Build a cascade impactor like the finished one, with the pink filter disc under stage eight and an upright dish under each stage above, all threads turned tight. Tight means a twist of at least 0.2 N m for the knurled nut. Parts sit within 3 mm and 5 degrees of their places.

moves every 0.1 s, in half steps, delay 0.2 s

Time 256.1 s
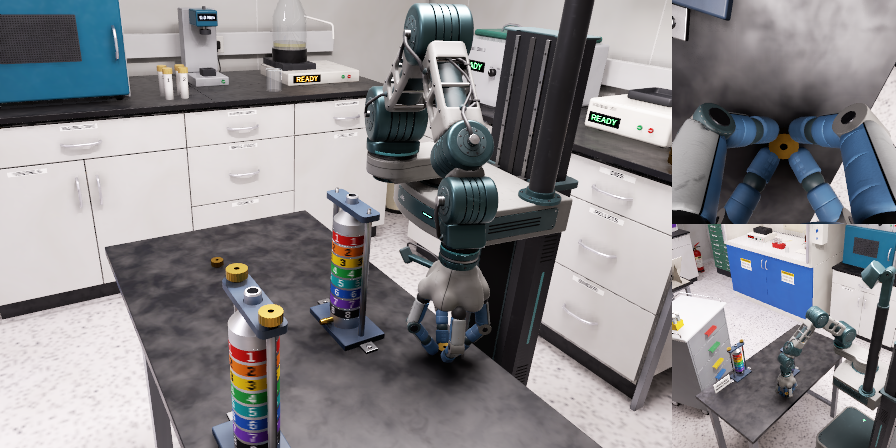C524 R551640436500600500600500501020t500481655i519500655m500519654r480500654e543522486

R501460502
R500436500
R497416500502498499500
R493402501502494499500
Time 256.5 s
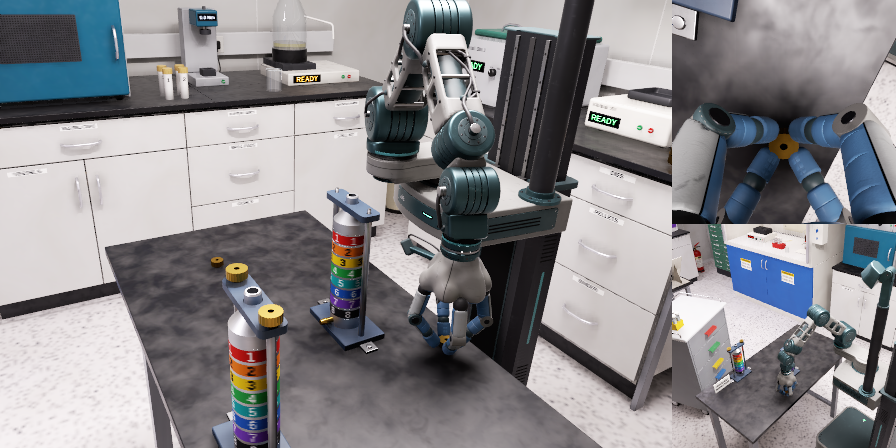C524 R551633436500600500600500501020t500481655i519500655m500519654r480500654e542518490

R487394503500490500500
R477392507501482502500
R468394509501474502500
R461404509502468499500
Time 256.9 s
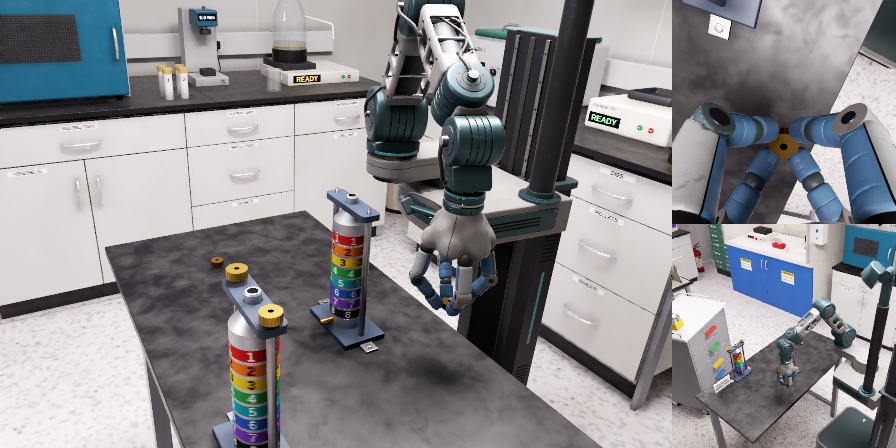C524 R549612436500600499600500507020t500481655i519500655m500519654r480500654e540510500

R454414510502464499500
R451426510501462502500
R454436510501462502500
R455444512501462502500
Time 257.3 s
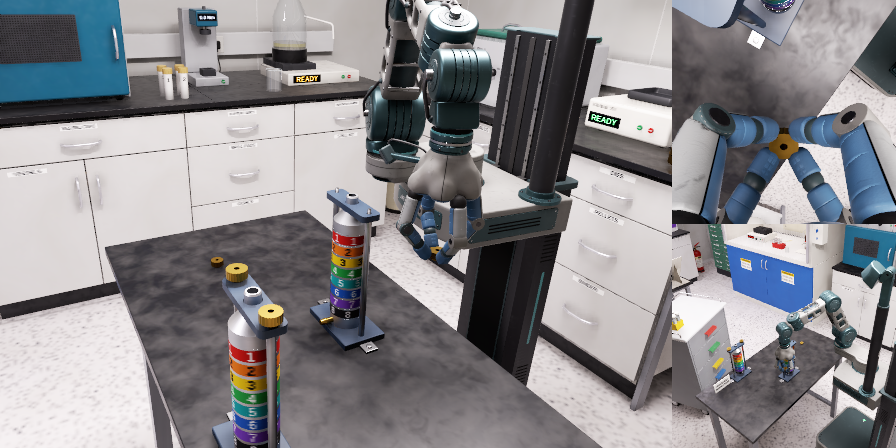C524 R541592439500600499595500531020t500481655i519500655m500519654r480500654e536506509

R452450511500462500500
R452452511502462499500
R454452510500462500500
R454454510501464502500
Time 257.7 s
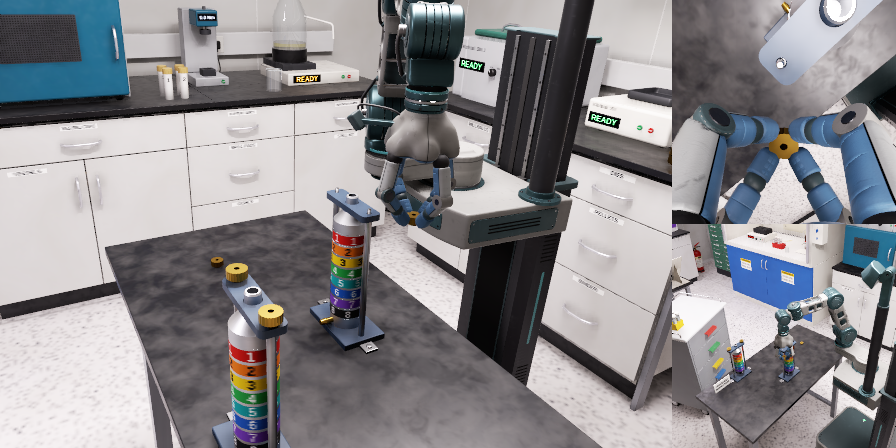C524 R531580441500600499583500556020t500481655i519500655m500519654r480500654e532505513

R455456512501464502500
R459468511500466500500
R465482508500472500500
R477502507500482500500
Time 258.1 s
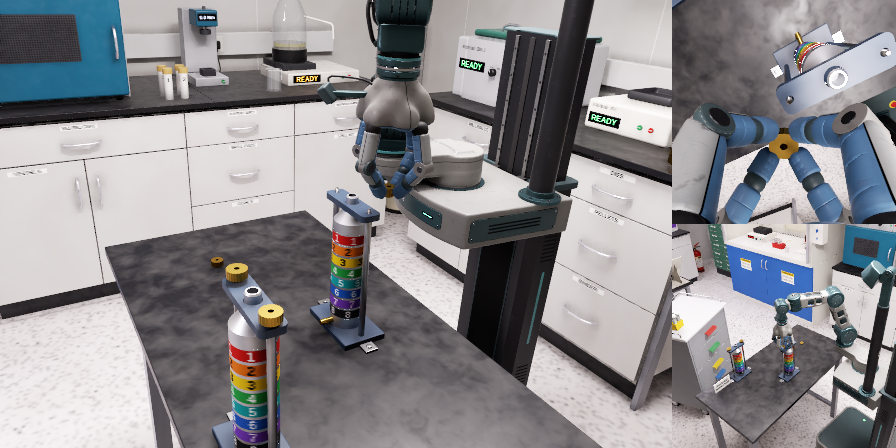C524 R521570443500600500564500577020t500481655i519500655m500519654r480500654e530504515

R488518502500490500500
R496516501
hold
hold
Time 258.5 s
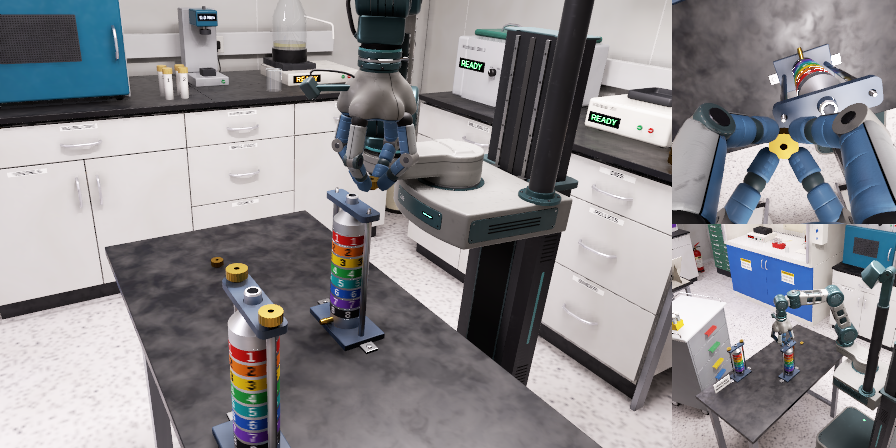C524 R517571444500600500554500584020t500481655i519500655m500519654r480500654e529505516

hold
hold
hold
R502500499
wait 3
